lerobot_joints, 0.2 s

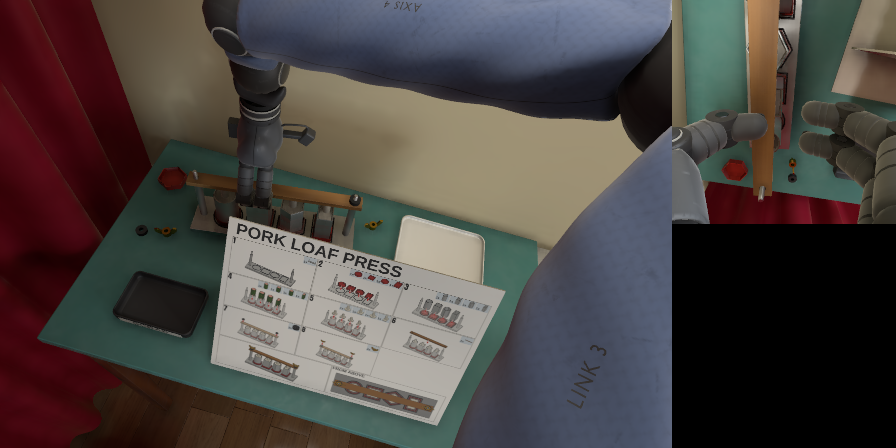R joints 118 23 -116 105 -69 21 -14, 746 -59 992, 0 1 -100, -100 -7 0, 28, tips 0 -26 158, 15 24 160, -15 25 160. Torso joints 629. Base. Camera 284 -190 1608, 56 -2 -83, 16 -98 13
{"j1.pos": 118.4, "j2.pos": 23.4, "j3.pos": -116.3, "j4.pos": 104.7, "j5.pos": -69.2, "j6.pos": 21.3, "j7.pos": -14.5, "grip.pos": 18, "thumb_x.pos": 0.0, "thumb_y.pos": -26.1, "thumb_z.pos": 158.4, "index_x.pos": 15.2, "index_y.pos": 24.2, "index_z.pos": 159.8, "middle_x.pos": -15.2, "middle_y.pos": 24.9, "middle_z.pos": 160.2, "t1.pos": 628.6, "forward.pos": 0.0, "left.pos": 0.0, "turn_left.pos": 0.0}

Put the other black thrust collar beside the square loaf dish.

{"j1.pos": 119.5, "j2.pos": 27.1, "j3.pos": -118.6, "j4.pos": 104.5, "j5.pos": -69.6, "j6.pos": 21.4, "j7.pos": -18.9, "grip.pos": 19, "thumb_x.pos": 0.0, "thumb_y.pos": -26.0, "thumb_z.pos": 158.4, "index_x.pos": 15.2, "index_y.pos": 24.1, "index_z.pos": 159.9, "middle_x.pos": -15.2, "middle_y.pos": 25.4, "middle_z.pos": 160.2, "t1.pos": 628.4, "forward.pos": 0.0, "left.pos": 0.0, "turn_left.pos": 0.0}
